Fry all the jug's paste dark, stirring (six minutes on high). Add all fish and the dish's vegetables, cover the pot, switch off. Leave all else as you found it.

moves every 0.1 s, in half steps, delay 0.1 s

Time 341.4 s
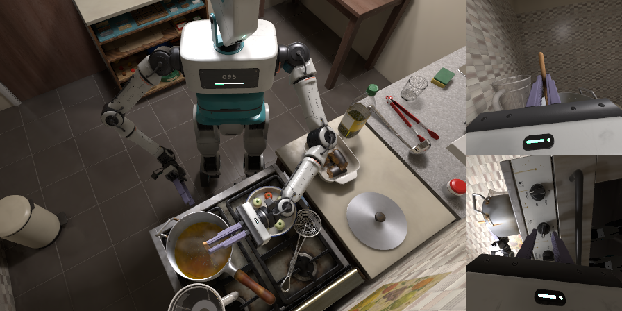C562 R451797353550500413525596515040e378735426 L480713292414485452451500587011e580723387

L489500571500510500500
L469500565500512500500e518502509
L451500551499514502500e494498498
L439498534500512500500e473498487
L430500513500510500500e453498477
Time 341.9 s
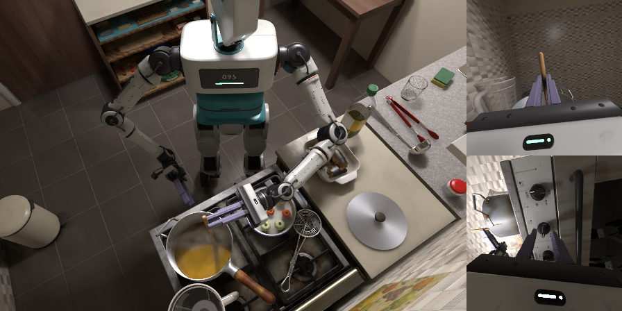C562 R451797353550500413525596515040e378735426 L476713309410484460459500591011e588725391

L429500493500508500500
L437500470
L450500452
L471500439500498500500
L492500430500494500500
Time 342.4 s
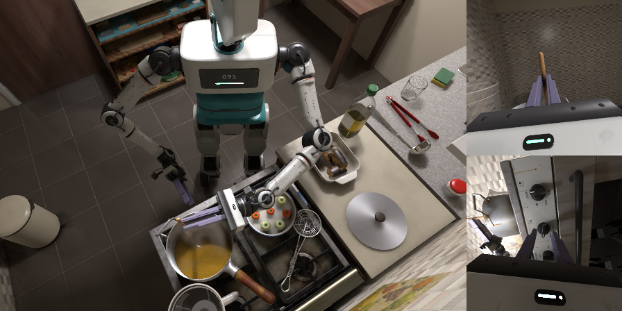C562 R451797353550500413525596515040e378735426 L459713305407484465465500594011e571723384

L517500431500488500500
L541500441500486500500
L561500462500484500500
L569500485500484500500
L565500516500490500500
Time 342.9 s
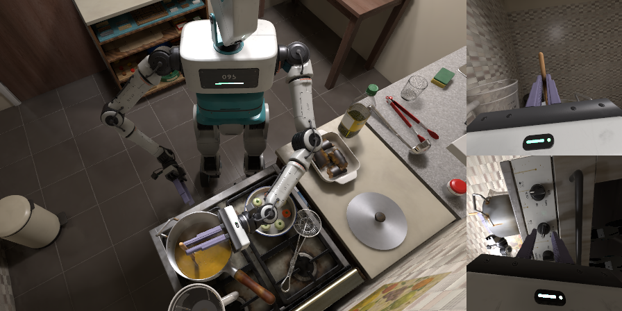C562 R451797353550500413526596515040e378735426 L465713289411484457456500590011e565720382

L551500538500496500500
L528500531
hold
hold
hold
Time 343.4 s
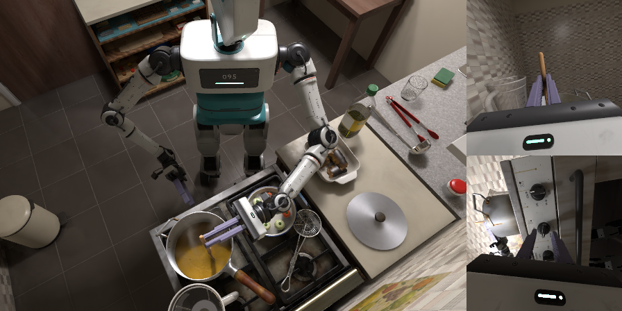C562 R451797353550500413525596515040e378735426 L476713294414484452452500587011e579724387

hold
L492498529500506500500
L480500555500514500500
L461502543500520500500
L443500513500520500500
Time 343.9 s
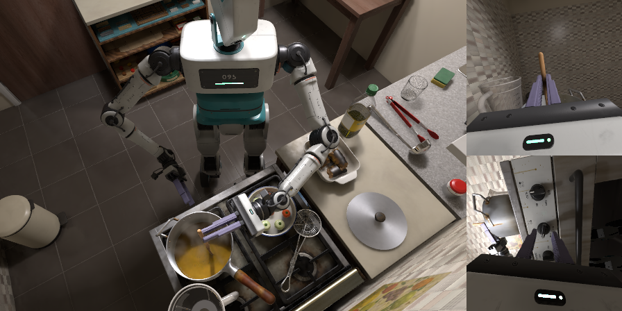C562 R451797353550500413525596515040e378735426 L474713300411484456456500590011e581724388

L454498475500506500500
L482500448500490500500e457486483
L525500454500480500500
L555500477501478498500
L557500514500490500500
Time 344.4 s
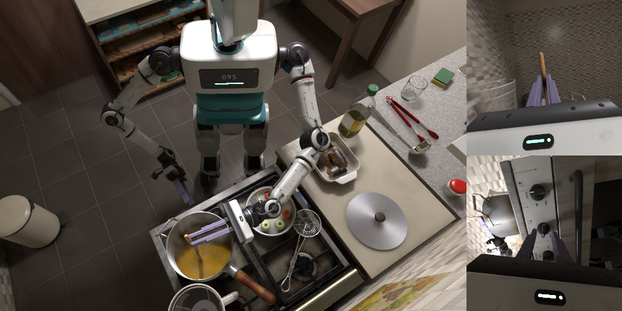C562 R451797353550500413526596515040e378735426 L468713294411484457457500590011e572722384

L539500548500504500500
L507500563500512500500
L474500563500518500500
L446500543499518502500
L432498518499514502500
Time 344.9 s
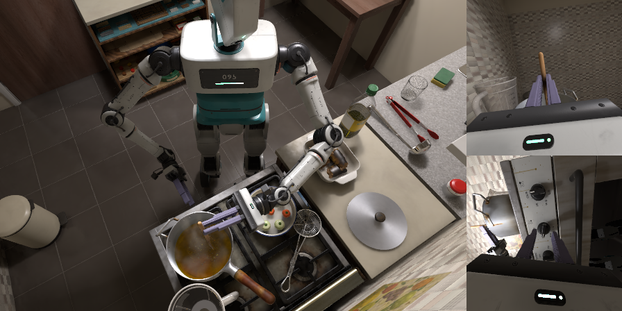C562 R451797353550500413525596515040e378735426 L474713305410485459459500591011e584724389

L431500489
L441500465
L460500445501498498500
L480498432501494498500
L505500429500488500500
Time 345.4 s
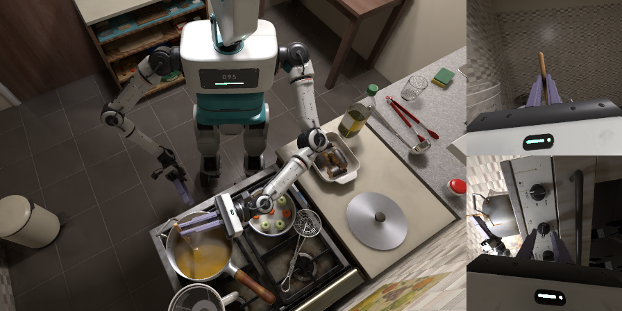C562 R451797353550500413525596515040e378735426 L458713303408484466465500594011e567722383

L527500433500486500500
L550500447500486500500
L563500463500488500500
L570502487500490500500e557504508
L571500507500492500500
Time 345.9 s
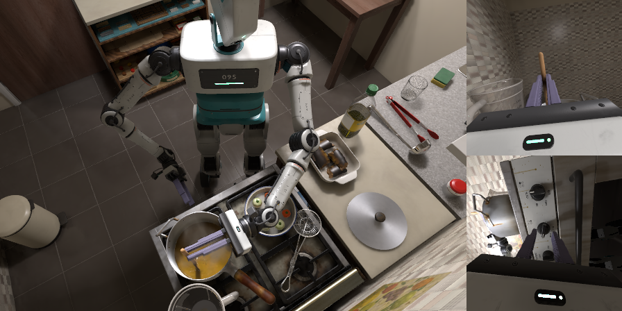C562 R451797353550500413526596515040e378735426 L466713285412484455455500589011e562718381

L563500530
L552500547
L534500561500504500500
L513498570500506500500
L489498571499510502500
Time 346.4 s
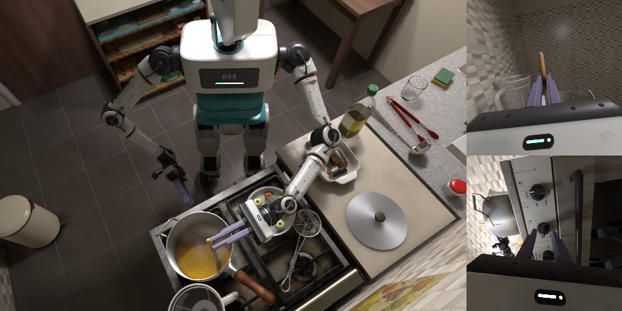C562 R451797353550500413525596515040e378735426 L482713294413485453452500588011e583722388

L469500565499512502500
L450500549500514500500
L436500530500514500500
L429498506500512500500
L431502483500508500500
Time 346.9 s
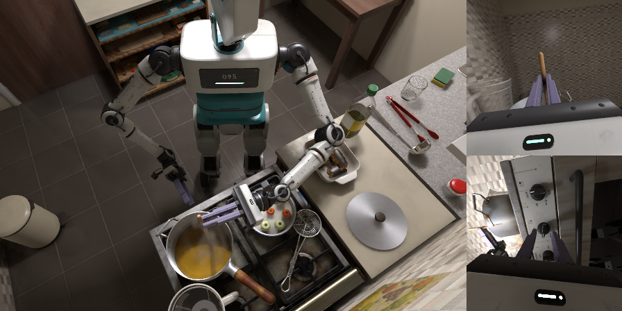C562 R451797353550500413525596515040e378735426 L474713308409484461460500592011e585725390

L447500459
L468500442500498500500
L497498434501490498500
L524500436501484498500
L551500458500482500500e523498503
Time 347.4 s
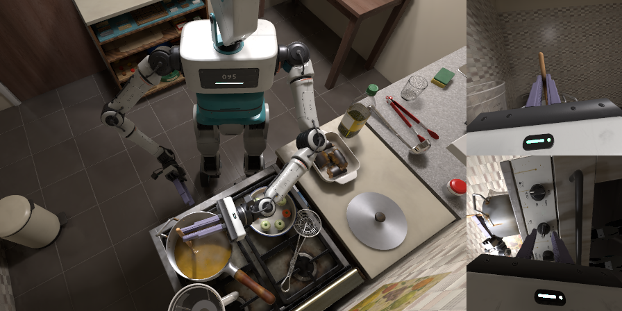C562 R451797353550500413525596515040e378735426 L460713299408484465464500593011e567721383

L564500487500482500500
L553502524500492500500
L529500551499504502500
L488500551499516502500
L456498534500524500500
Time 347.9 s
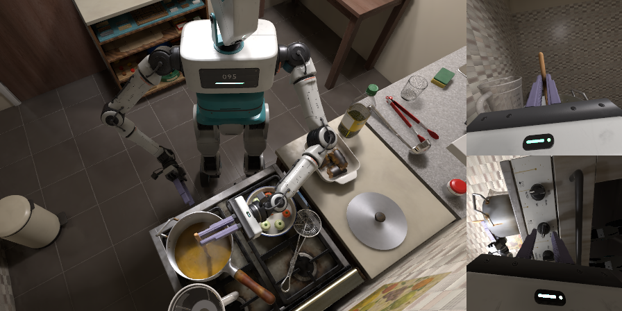C562 R451797353550500413525596515040e378735426 L473713297412484455454500589011e579723387

L448500496
L461500458500498500500
L497500443500486500500
L533498446500480500500
L559500472500482500500
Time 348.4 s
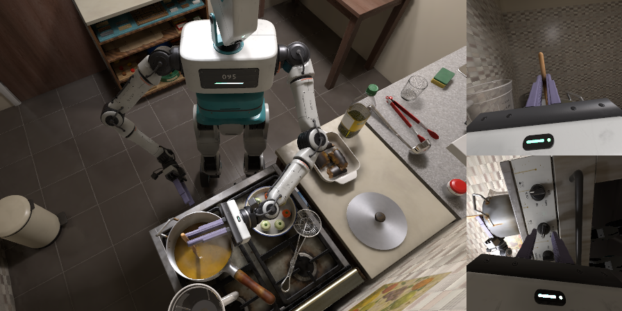C562 R451797353550500413525596515040e378735426 L464713296409484462461500592011e568721383

L568500504500488500500
L557498534500498500500
L537500558500506500500
L509500568500510500500
L485500569500514500500e531502515
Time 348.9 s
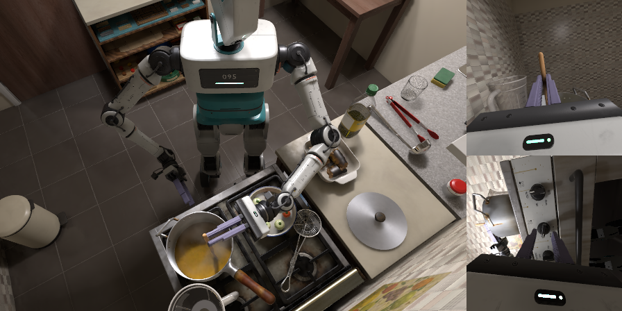C562 R451797353550500413525596515040e378735426 L479713297413485453453500588011e583724389

L459500559500514500500e504498500
L442500541499514502500
L430500517499512502500
L429500495500508500500
L436500472
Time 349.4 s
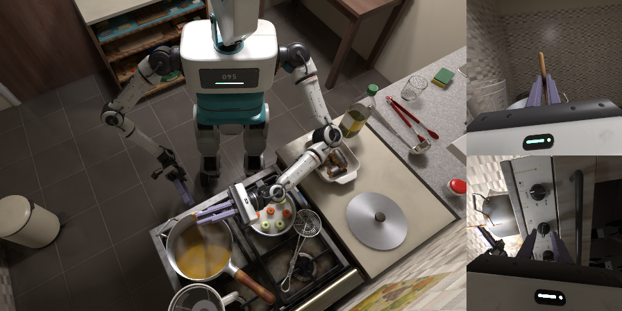C562 R451797353550500413525596515040e378735426 L470713310408484463463500593011e582724389

L447500459
L471500471
hold
L503500499
hold
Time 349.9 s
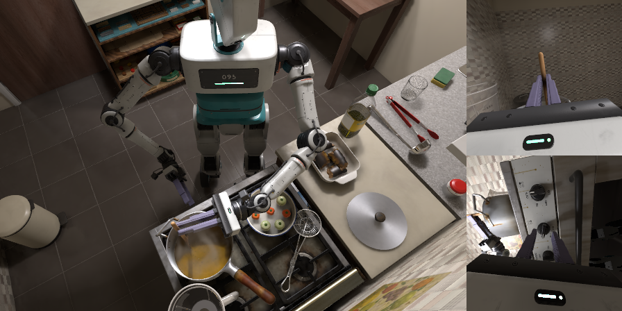C562 R451797353550500413526596515040e378735426 L457713304407484466465500594011e569722384

hold
L496500468500498500500
L495500438500494500500
L507500429500490500500
L526500435500488500500
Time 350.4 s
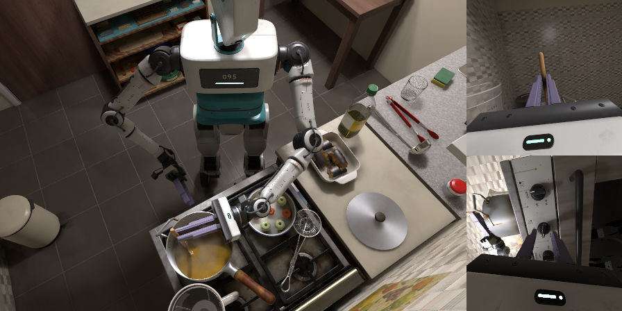C562 R451797353550500413525596515040e378735426 L456713297408484464464500593011e563720382

L549498449500488500500
L563500463500488500500
L571500485500488500500
L570500509500490500500e580512515
L563500532e585514524
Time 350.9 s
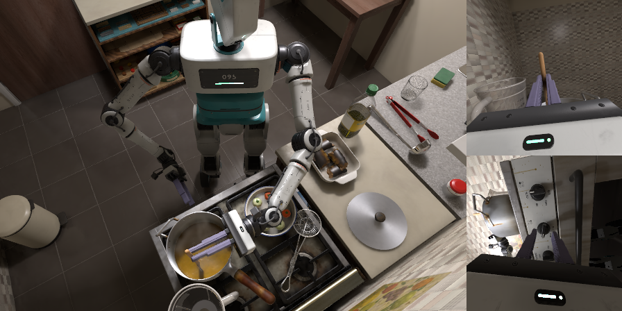C562 R451797353550500413526596515040e378735426 L469713285413484454453500588011e565719382

L549500550
L526500564500504500500
L502498570500508500500
L474498563500514500500
L453500552498516499500
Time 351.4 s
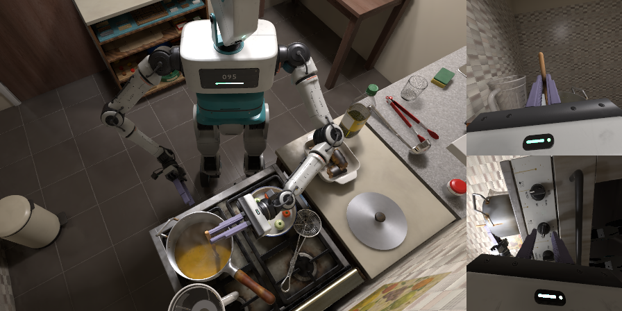C562 R451797353550500413525596515040e378735426 L480713299413485454453500588011e585723389

L437500526497516501500
L434500499499514502500
L446500469
L468500446501498498500
L506498442501486498500
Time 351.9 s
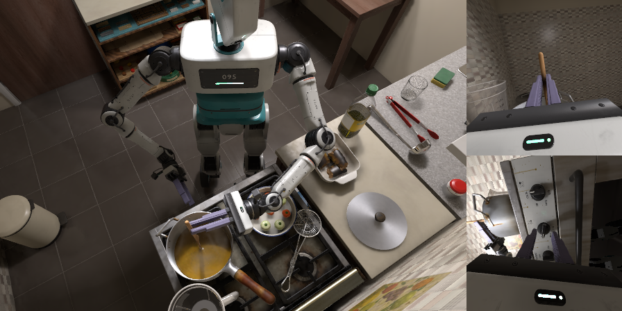C562 R451797353550500413525596515040e378735426 L465713303408484465465500594011e574722385

L538500453500478500500
L554502489500482500500
L547500528
L512498550500508500500
L475498552499522502500e507490499
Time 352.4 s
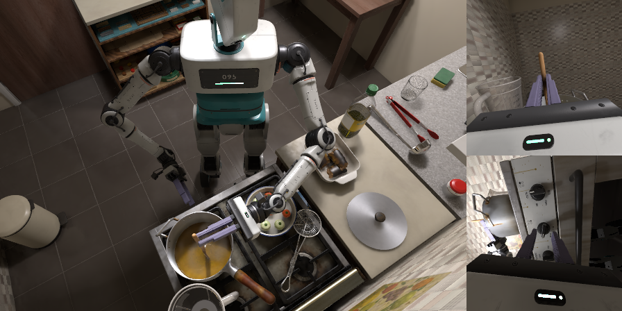C562 R451797353550500413525596515040e378735426 L473713297412485454453500589011e578724387

L447500524500520500500
L438500488500510500500
L453500457500500500500
L482500437500490500500
L516500433500484500500
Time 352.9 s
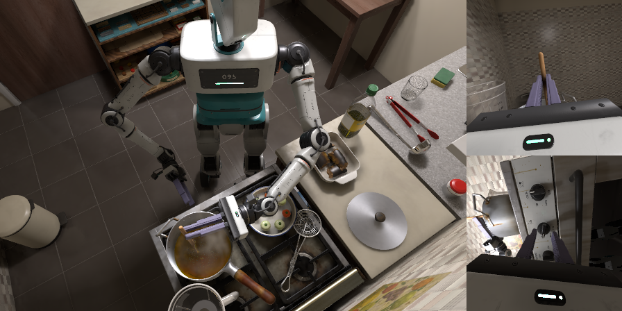C562 R451797353550500413525596515040e378735426 L461713299408484465464500593011e569720383

L542500444500482500500
L563500467500486500500
L570500492500490500500
L568500519500494500500
L557500540
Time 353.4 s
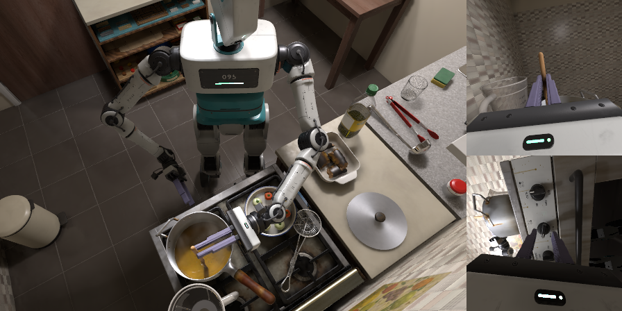C562 R451797353550500413525596515040e378735426 L473713287413484453452500588011e571720383

L537498558500504500500
L517500570500508500500
L493502571500510500500
L471500566499512502500e519502512
L450500553500514500500e496498498
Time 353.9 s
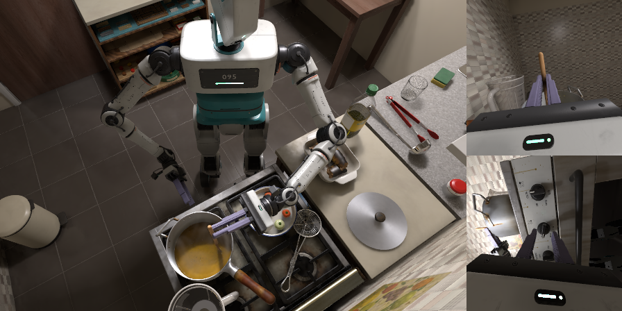C562 R451797353550500413525596515040e378735426 L481713303412485455455500589011e588724391

L438498535500512500500e475500488
L429500515500510500500
L429500495500508500500
L436500472500506500500
L448500453
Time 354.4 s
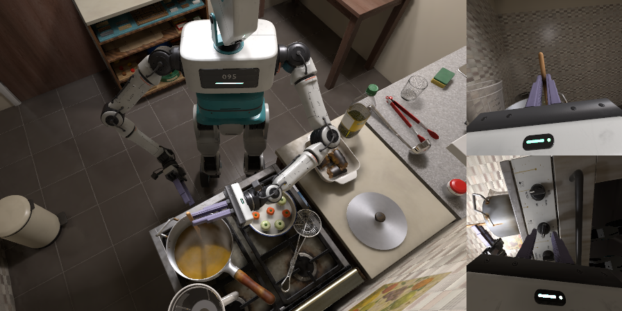C562 R451797353550500413525596515040e378735426 L466713311408484464464500593011e580724387

L468500440500496500500
L487500430500492500500
L511498431500490500500
L532500437501488498500
L554500453500486500500
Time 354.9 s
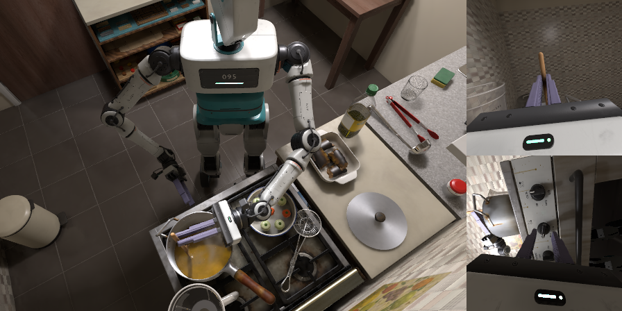C562 R451797353550500413525596515040e378735426 L458713294409484463462500593011e562719381

L565500472500486500500
L569502500500488500500
L565498526500492500500
L545500548
L520500562499506502500
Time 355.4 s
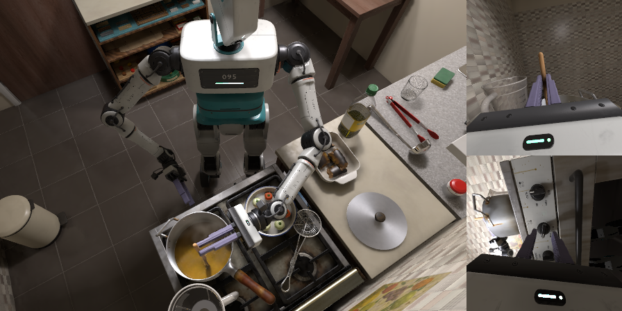C562 R451797353550500413525596515040e378735426 L474713290413485452452500588011e575722385

L485500563499514502500e530500510
L458500550500520500500e499488493
L444498516500518500500
L445500482500512500500
L473500455500496500500
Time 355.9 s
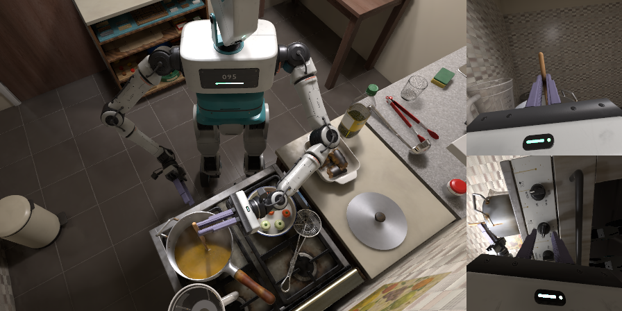C562 R451797353550500413525596515040e378735426 L470713303409484463462500593011e579722386

L505500444501482498500
L515500463501484498500
hold
hold
hold
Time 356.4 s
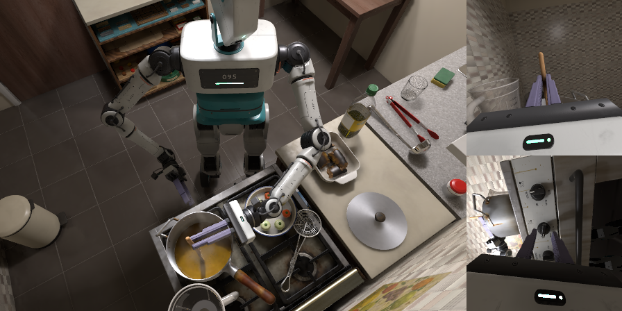C562 R451797353550500413525596515040e378735426 L467713293411485457456500590011e571721383

hold
hold
hold
L529500508500494500500
L553500517500492500500
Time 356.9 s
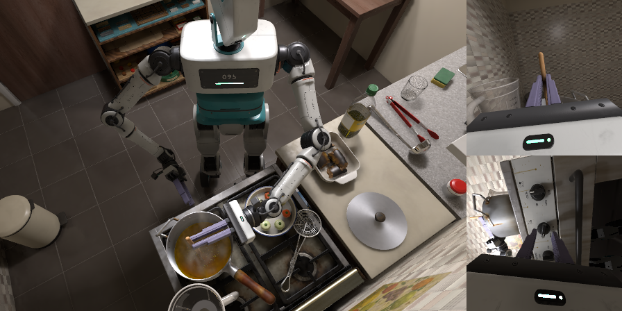C562 R451797353550500413525596515040e378735426 L467713293411485456456500590011e572721384

L542500541499502502500
L508500561499514502500
L470500557500518500500
L446500538500516500500
L432498509500512500500
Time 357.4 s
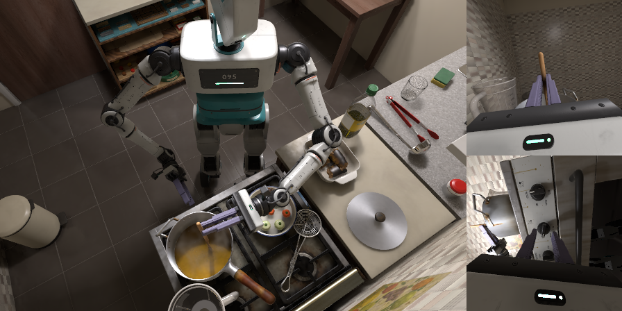C562 R451797353550500413525596515040e378735426 L473713305410485460460500592011e583723388

L435500480500506500500
L450500454500500500500
L472500437500494500500
L498500430500490500500e448474483
L521500433500486500500e468476487
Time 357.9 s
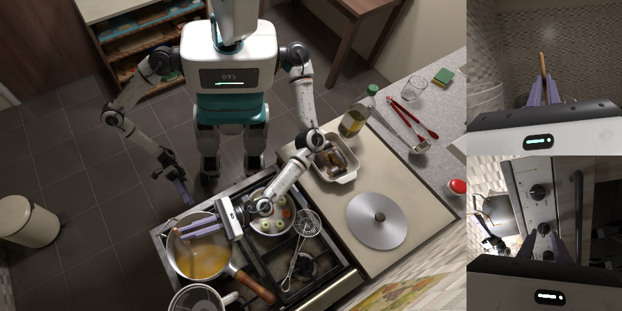C562 R451797353550500413525596515040e378735426 L458713298408484464464500593011e565721382

L545498443500486500500e496488498
L560500459500486500500
L572502482501488498500
L571500505500492500500
L566498529
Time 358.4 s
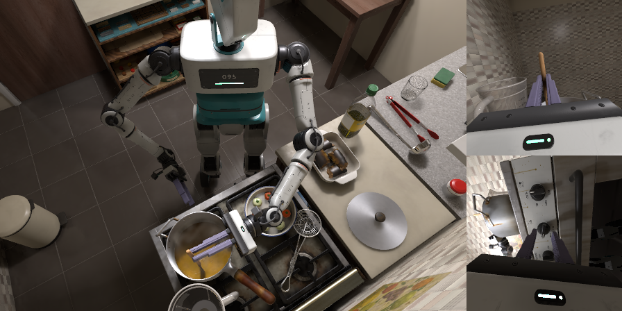C562 R451797353550500413525596515040e378735426 L468713285412484454454500589011e566718381

L552500547
L534500561500504500500
L515498569500506500500
L493498571500510500500
L471500566499512502500
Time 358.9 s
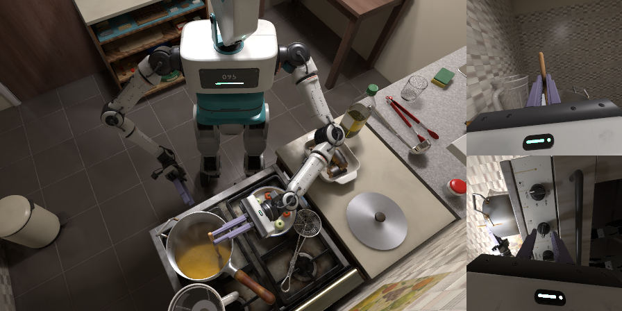C562 R451797353550500413525596515040e378735426 L483713298413485453453500588011e586723390

L451500551499512502500
L438500535500512500500
L430500513500512500500
L430500491500510500500
L440500467
